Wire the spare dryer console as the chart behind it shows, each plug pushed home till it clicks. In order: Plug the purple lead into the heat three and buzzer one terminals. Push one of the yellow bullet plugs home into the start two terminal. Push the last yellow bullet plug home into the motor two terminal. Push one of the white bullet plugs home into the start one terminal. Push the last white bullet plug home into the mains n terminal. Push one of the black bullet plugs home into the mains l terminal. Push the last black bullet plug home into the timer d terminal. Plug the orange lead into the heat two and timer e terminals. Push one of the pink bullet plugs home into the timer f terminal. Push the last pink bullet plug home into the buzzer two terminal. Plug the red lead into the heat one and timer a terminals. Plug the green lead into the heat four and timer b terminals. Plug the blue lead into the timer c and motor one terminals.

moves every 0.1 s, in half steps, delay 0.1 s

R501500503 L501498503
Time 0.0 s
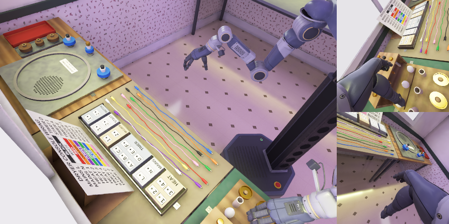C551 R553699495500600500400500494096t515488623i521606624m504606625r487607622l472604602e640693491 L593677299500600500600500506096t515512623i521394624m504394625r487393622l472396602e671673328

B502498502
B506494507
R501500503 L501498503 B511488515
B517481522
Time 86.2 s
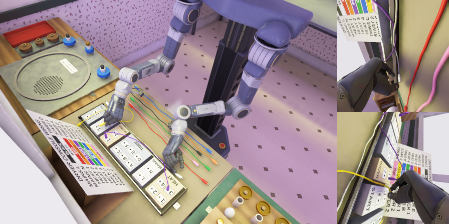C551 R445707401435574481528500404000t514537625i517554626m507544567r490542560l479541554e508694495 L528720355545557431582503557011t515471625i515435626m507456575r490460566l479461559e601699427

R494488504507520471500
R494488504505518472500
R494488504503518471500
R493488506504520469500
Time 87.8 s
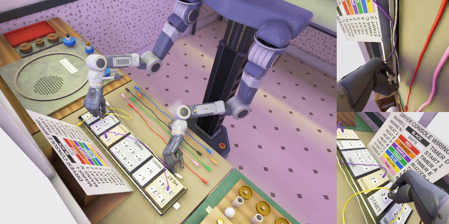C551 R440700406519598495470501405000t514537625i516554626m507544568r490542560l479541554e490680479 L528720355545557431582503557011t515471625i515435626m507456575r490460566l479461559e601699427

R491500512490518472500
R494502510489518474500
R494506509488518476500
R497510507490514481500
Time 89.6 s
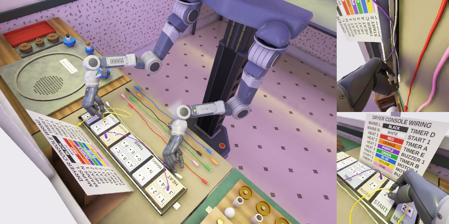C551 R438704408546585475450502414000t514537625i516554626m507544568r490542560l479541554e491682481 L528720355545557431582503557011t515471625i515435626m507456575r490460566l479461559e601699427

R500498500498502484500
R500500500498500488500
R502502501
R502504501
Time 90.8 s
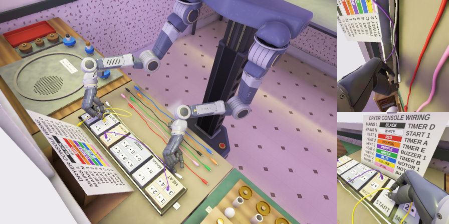C551 R438706408555579473450506414000t514537625i516554626m507544568r490542560l479541554e489680480 L528720355545557431582503557011t515471625i515435626m507456575r490460566l479461559e601699427

Rt502512496i502488496m500501498
Rt501513496i502487496m500501498r500501498l500500498
Rt501515495i502487495m500500497r500501498l500501498
Rt501517495i502486495m500500497
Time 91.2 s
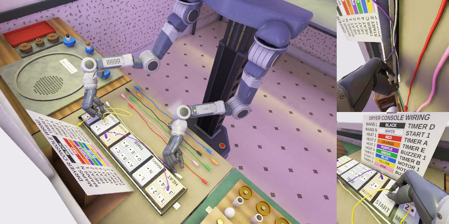C551 R438706408555579473449506414000t514536625i516552626m507545565r490542558l478541553e489680480 L528720355545557431582503557011t515471625i515435626m507456575r490460566l479461559e601699427

Rt502517495r499501498
Rm500501499
hold
hold
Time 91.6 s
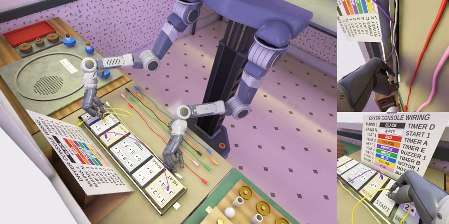C551 R438706408555579473449506414000t514537625i516552626m507545563r490543556l478542551e489680480 L528720355545557431582503557011t515471625i515435626m507456575r490460566l479461559e601699427

R502504501
R504508501
R503514503
R503520503
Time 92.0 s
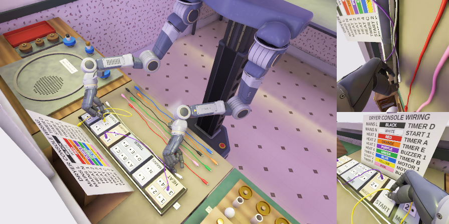C551 R438706408555579473449505414000t515536626i516552626m507545563r489543556l478542551e489680481 L528720355545557431582503557011t515471625i515435626m507456575r490460566l479461559e601699427

R505524504
R507528505
R507532505
R507536505
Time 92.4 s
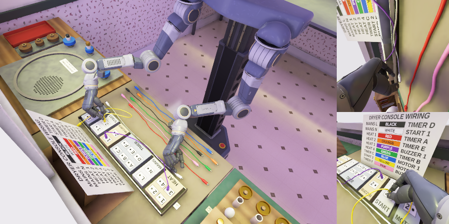C551 R439707408554579472449504414000t516535626i517551625m507545563r489543556l478542551e489680481 L528720355545557431582503557011t515471625i515435626m507456575r490460566l479461559e600699427

hold
hold
R509528506
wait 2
R507518505t499513496i501493498m500499502r500499502l501499501
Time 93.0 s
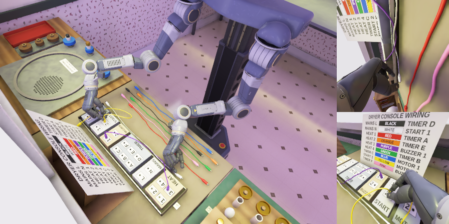C551 R438708408554579471449504414000t517535626i517551625m507545563r489543556l478542551e489680481 L528720355545557431582503557011t515471625i515435626m507456575r490460566l479461559e600699427

R504508501503500499500t499502498i500505500m500499506r500499503l500499503
R504504501500500500500t498494498i498512500m500499510r500498508l501497506
R504502501t498494498i498515500m500499509r500498507l501498506
R504500501t498493499i498514498l501499505
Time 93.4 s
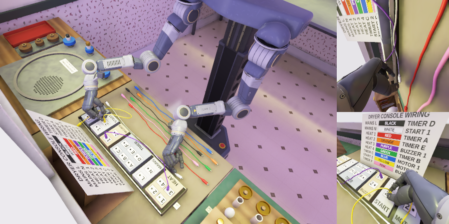C551 R438709408554579472449504414002t516533625i516557627m507544570r490541561l478540556e489680481 L527720355545557431582503557011t515471625i515435626m507456575r490460566l479461559e600699427

R502494501t499496500i499507499r500499503l500500502
R499492502t500499500i500501500l500500502
R497492503
R496490505
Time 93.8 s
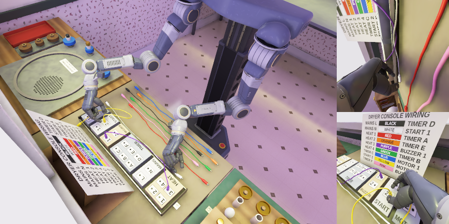C551 R438708408554579472449504414012t515528624i515566625m507543574r490540566l478539559e490680481 L528720355545557431582503557011t515471625i515435626m507456575r490460566l479461559e601699427

R493486506t500501500
R491482505501496503500
R491482505501492507500
R492482503505484515500
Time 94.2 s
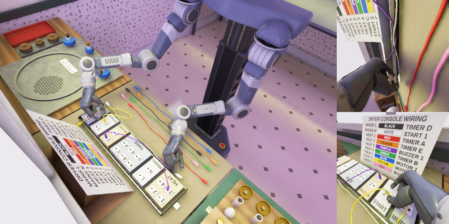C551 R436705409554580473451504413010t515529624i515565625m507543574r490540566l478539560e488679481 L528720355545557431582503557011t515471625i515435626m507456575r490460566l479461559e601699427

R492482503509478521500
R490484503510474523500
R488486502510472523500
R488486502507474525500
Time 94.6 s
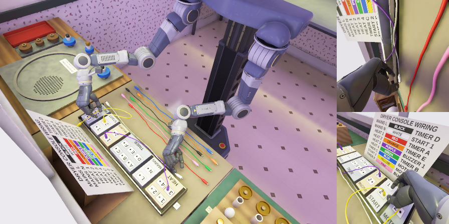C551 R433702410544589487466503406010t515529624i515565625m507543574r490540566l478539560e483674479 L528720355545557431582503557011t515471625i515435626m507456575r490460566l479461559e601699427

R488488502505474526500
R487490501505474526500
R487492501503474525500
R487494499500472526500
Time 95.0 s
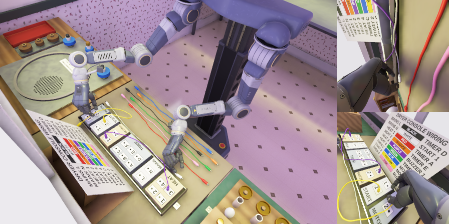C551 R429700411527596499486503401010t515529624i515565625m507543574r490540566l478539560e479669478 L528720355545557431582503557011t515471625i515435626m507456575r490460566l479461559e601699427

R487496499500472526500
R487496501498474525500
R487498501498474527500
R487500501496474526500
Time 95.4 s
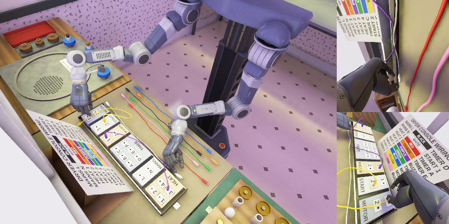C551 R425700411507600502506502400010t515529624i515565625m507543574r490540566l478539560e477666478 L528720355545557431582503557011t515471625i515435626m507456575r490460566l479461559e601699427

R487502501494474526500
R488506502494474526500
R492510503492474525500
R495514502490474524500
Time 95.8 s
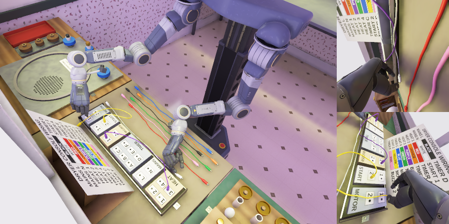C551 R421701411487599497526501404010t515529624i515565625m507543574r490540566l478539560e477667479 L528720355545557431582503557011t515471625i515435626m507456575r490460566l479461559e601699427

R497516503490474524500
R500518504490474524500
R502516505489476522500
R503512503489478517500
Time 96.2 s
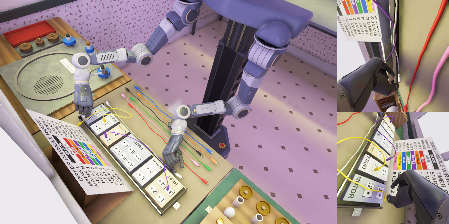C551 R419705411471595486545501411010t515529624i515565625m507543574r490540566l478539560e480672482 L528720355545557431582503557011t515471625i515435626m507456575r490460566l479461559e601699427

R503510503490482513500
R504506501494490509500
R502504501
R502500501
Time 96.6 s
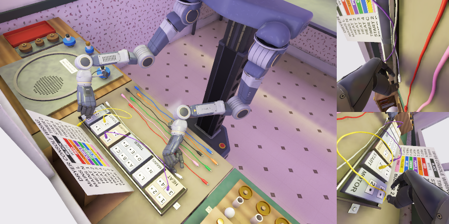C551 R419707411465591477554500416010t515529624i515565625m507543574r490540566l478539560e482675484 L528720355545557431582503557011t515471625i515435626m507456575r490460566l479461559e601699427

hold
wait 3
R505504504500490500500
R509510510500480500500
R510512513500476500500
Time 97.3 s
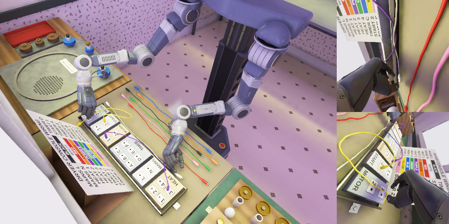C551 R420708411466591475559500419010t515529624i515565625m507543574r490540566l478539560e481675484 L528720355545557431582503557011t515471625i515435626m507456575r490460566l479461559e601699427

R508514512500478500500
R506516507499486502500
R504518501t500503500i500496500
R502516501500500500500t500504500i500495500
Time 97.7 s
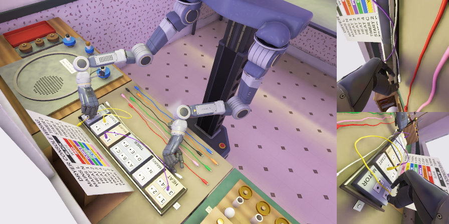C551 R421712413469591471569500428010t515529624i515565625m507543574r490540566l478539560e479673484 L527720355545557431582503557011t515471625i515435626m507456575r490460566l479461559e601699427

R502510501i500495500
Rt500504500i501495500
R501506503t500504500i501494500
Ri501493499
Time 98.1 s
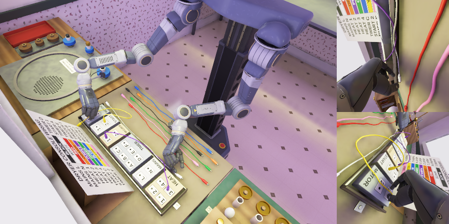C551 R421713413469590470569500428004t515534624i515561626m507543574r490540566l478539560e480673484 L528720355545557431582503557011t515471625i515435626m507456575r490460566l479461559e601699427

R501508503t500504500i501492499
Rt500504500i501491499
Rt500504500
Rt500504500i501491498
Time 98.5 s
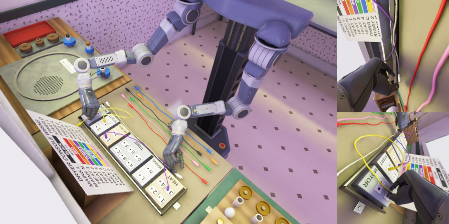C551 R421713412469590470569499428000t515538624i516558627m507543574r490540566l478539560e480673484 L528720355545557431582503557011t515471625i515435626m507456575r490460566l479461559e601699427

Rt500504500i502490497
R499506504t500504500
R499504504t500505500
R500498504t500506500
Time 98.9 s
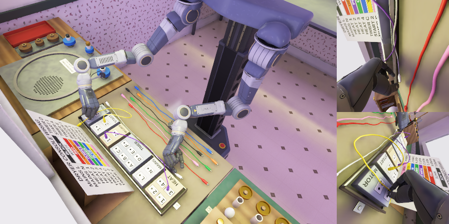C551 R421713412469590470569499428000t515541625i516555626m507543574r490540566l478539560e480673484 L528720355545557431582503557011t515471625i515435626m507456575r490460566l479461559e601699427

R500492504t500503499i501495499
R501484503t500506497i501489497m500500499r500500499l501500499
R504476501t500509496i502486496m500500497r500500497l501500497
R504462501t500508497i501491497
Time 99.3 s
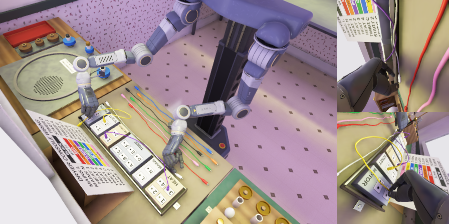C551 R421711413469591471569500427000t515540625i516554626m507543573r490540565l479539559e479673484 L527720355545557431582503557011t515471625i515435626m507456575r490460566l479461559e601699427

R504450501m500500497r500500497
R503450503m500500497r500500497l500500497
R503456503m500500497
R502466501i501493498r500501498l500501498
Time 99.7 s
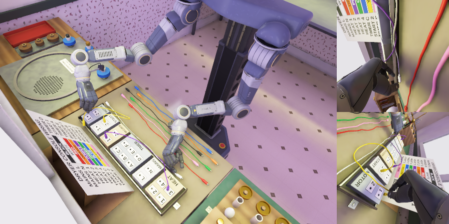C551 R421701413469591471569500427000t516539625i516553626m507543569r490540562l479539556e478672484 L528720355545557431582503557011t515471625i515435626m507456575r490460566l479461559e601699427

R502478501m500501498
Rl500501499
Rr500501499
hold
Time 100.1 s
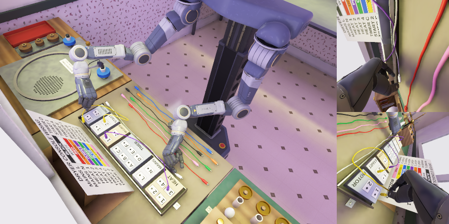C551 R421697413469591471569500427000t515539625i516553626m507544567r490540560l478540554e477671484 L528720355545557431582503557011t515471625i515435626m507456575r490460566l479461559e601699427

hold
hold
hold
hold
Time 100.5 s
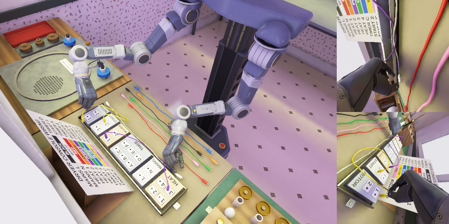C551 R421697413469591471569500427000t515539625i516553626m507544567r490541560l478540554e477671484 L528720355545557431582503557011t515471625i515435626m507456575r490460566l479461559e601699427

hold
R504492501500506500500
R506486502500512500500
R510480506500516500500
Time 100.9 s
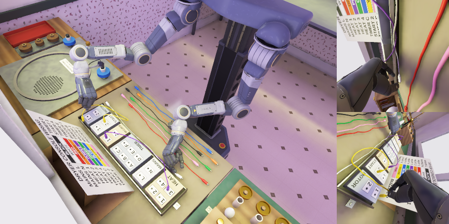C551 R421696414469591472566500425000t515539625i516553626m507544567r490541560l478540554e478671484 L527720355545557431582503557011t515471625i515435626m507456575r490460566l479461559e601699427

R517478511500520500500
R522488515500522500500
R521496517500522500500
R516500513500518500500
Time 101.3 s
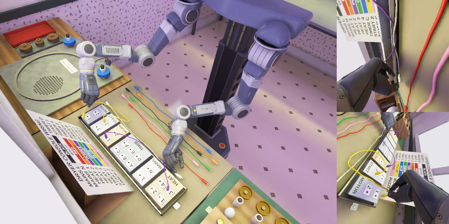C551 R425693416465591477554500416000t515539625i516553626m507544567r490541559l478540554e482676486 L528720355545557431582503557011t515471625i515435626m507456575r490460566l479461559e601699427

R512500507500512500500
R509504504
R509510504
R514516508
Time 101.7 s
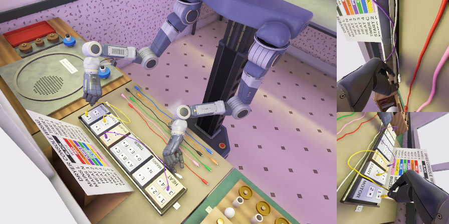C551 R427694418463591480547500412000t515539625i516553626m507544567r490541559l478540554e486680487 L528720355545557431582503557011t515471625i515435626m507456575r490460566l479461559e601699427

R521520513
R530522516
R534526518
R534532518
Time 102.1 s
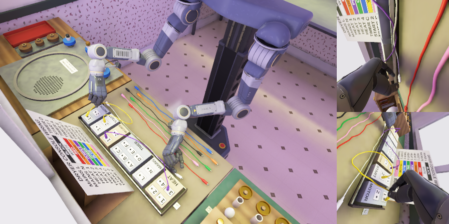C551 R432699421463591480548500412000t515539625i516553626m507544567r490541559l478540554e490685490 L528720355545557431582503557011t515471625i515435626m507456575r490460566l479461559e601699427

R532534517
R526534515
R523532512
R520528510
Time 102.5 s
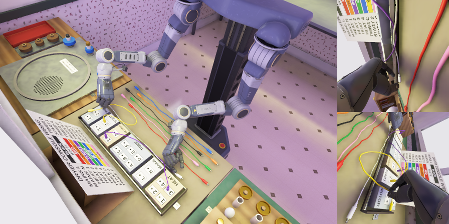C551 R438707424463591480548500412000t515539625i516553626m507544567r490541559l478540554e498690494 L528720355545557431582503557011t515471625i515435626m507456575r490460566l479461559e601699427

R514522508
R509514504t500504498i501497499m500499502r500500501l501500501
R506506502t500496499i500505500m500499505r500499504l501499503
Rt500490499i499511499m499500506l501498503
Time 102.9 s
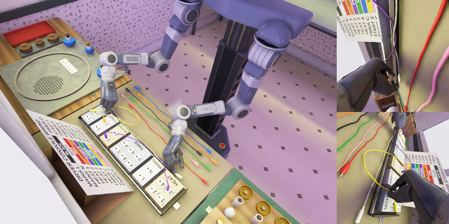C551 R440712425463591480548500412000t516538625i517552626m507544568r490541560l479540554e502692496 L528720355545557431582503557011t515471625i515435626m507456575r490460566l479461559e601699427

R502500501t499490499i498514499m499500505r500500504l500498503
R502500501r500500502l500500502
R502500501t500497500i499505500r500500502l500500502
Rr500500502
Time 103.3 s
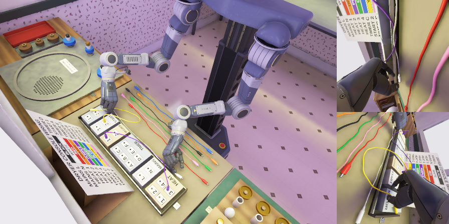C551 R440712425463591480548500412010t515529624i515564625m506544574r490540564l479539558e502692496 L528720355545557431582503557011t515471625i515435626m507456575r490460566l479461559e601699427

Rl500500501
R502498501
R502494501
R502486501
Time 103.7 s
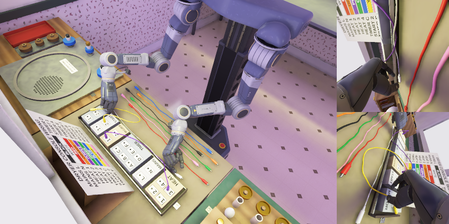C551 R440712425463591480548500412010t515529624i515565626m506543574r490540566l478539559e502693496 L528720355545557431582503557011t515471625i515435626m507456575r490460566l479461559e601699427

R502478501
R502476501
R502478501499500502500
R498484499497500507500
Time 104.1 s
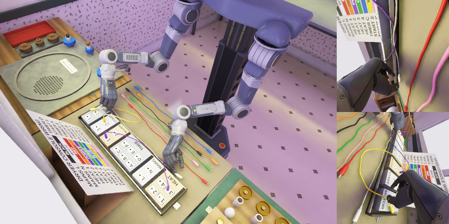C551 R440708425463591480548500412010t515529624i515565626m506543574r490540566l478539559e501692495 L528720355545557431582503557011t515471625i515435626m507456575r490460566l479461559e601699427

R493492497492500514500
R484494491487500521500
R477496488485502526500
R474500485484500530500
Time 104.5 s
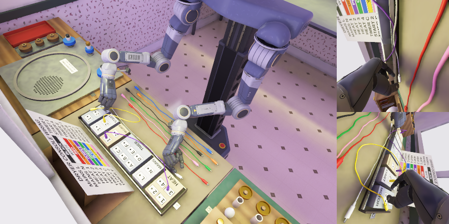C551 R437706424452584474547500412010t515529624i515565626m506543574r490540566l478539559e503693496 L528720355545557431582503557011t515471625i515435626m507456575r490460566l479461559e601699427

R473506483483500532500
R477510487483500532500
R484510491484500530500
R489508496488500523500
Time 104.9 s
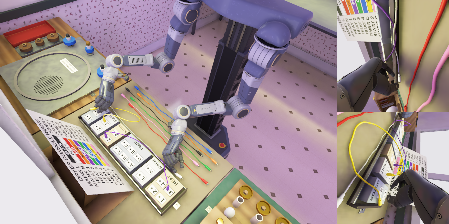C551 R430707420434566464548500412010t515529624i515565626m506543574r490540566l478539559e508695499 L528720355545557431582503557011t515471625i515435626m507456575r490460566l479461559e601699427

R494504498491500516500
hold
R502500501
hold
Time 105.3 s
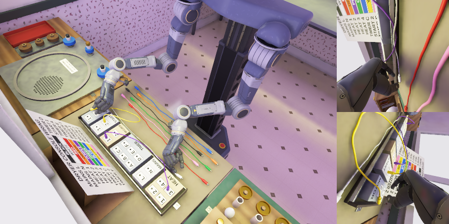C551 R429707419428557461547500412010t515529624i515565626m506543574r490540566l478539559e512697501 L528720355545557431582503557011t515471625i515435626m507456575r490460566l479461559e601699427

hold
hold
R501500509500508500500t500502499i500496499
R500500517500518500500t500507499i501492498m500500499r500500498l501501499
R500500522500524500500t500502500i500497499m500500501r499500500l501500500
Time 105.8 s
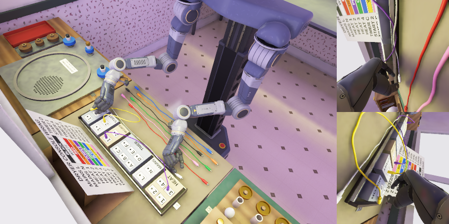C551 R429708420427558463545500411010t515529624i515564626m506543574r490540566l478539559e513697501 L528720355545557431582503557011t515471625i515435626m507456575r490460566l479461559e601699427

R500500526500526500500t500504499i500496499m500500499r500500499l500500499
R500500522499522502500t500498501i500504501m500500501r500500501l500500501
R500500515499518502500t500498501
R500506511
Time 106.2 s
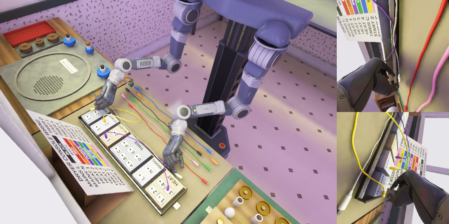C551 R428708425422557476529500404003t515533623i516560624m506543573r490540565l479539559e519698503 L528720355545557431582503557011t515471625i515435626m507456575r490460566l479461559e601699427

R500512504i499501500
R502518501
R502516501
R502512501
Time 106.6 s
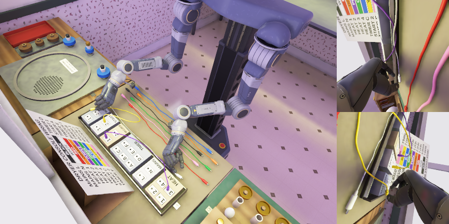C551 R428711426421557480525500403007t515531625i515562625m506543574r490540566l479539560e521699504 L528720355545557431582503557011t515471625i515435626m507456575r490460566l479461559e600699427

R502510501t500506500i500497501
R502508501
R502504501t500506500i501495500
Rt500506500i501493500
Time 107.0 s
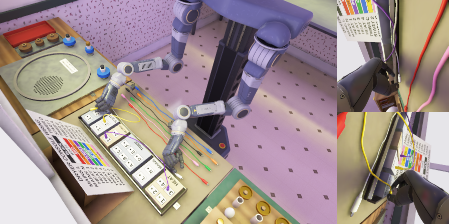C551 R428713426421557480525500403003t515534625i515561626m506543574r490540566l479539560e521699504 L528720355545557431582503557011t515471625i515435626m507456575r490460566l479461559e600699427

Rt500505500i501493500
Rt500506500i501494500
Rt501505498i501495498
Rt501509496i501491496m500500497r500500498l500500498
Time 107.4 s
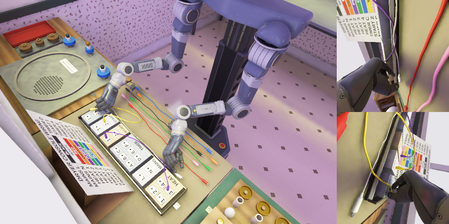C551 R428714426421557480525500403000t515538625i516556627m506543574r490540566l479539560e521699504 L528720355545557431582503557011t515471625i515435626m507456575r490460566l479461559e600699427

Rt501516494i502483494r500500497l501500497
R502498501t501516495m500500497
R502494501t501514497i502486496m500500497r500500497l501501497
R502488501t501510498i502490497m500500497r500500497
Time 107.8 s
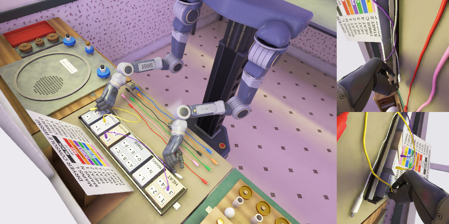C551 R428714426421557480525500403000t515539625i516555626m506543572r490540564l479539557e521699504 L528720355545557431582503557011t515471625i515435626m507456575r490460566l479461559e600699427

R502482501t501509497i502491497m500500497l500500498
R502476501t501509497m500500497r500501497l500500498
R501476503l500501498
R501484503l500501499
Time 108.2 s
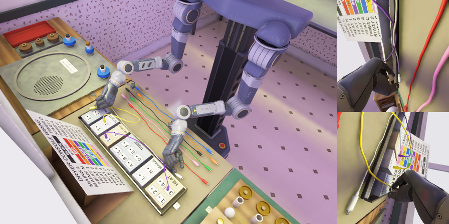C551 R428710426421557480525500403000t515539625i517555627m506544568r490540561l479540555e520699504 L528720355545557431582503557011t515471625i515435626m507456575r490460566l479461559e600699427

hold
hold
hold
hold
R501496498503504493500
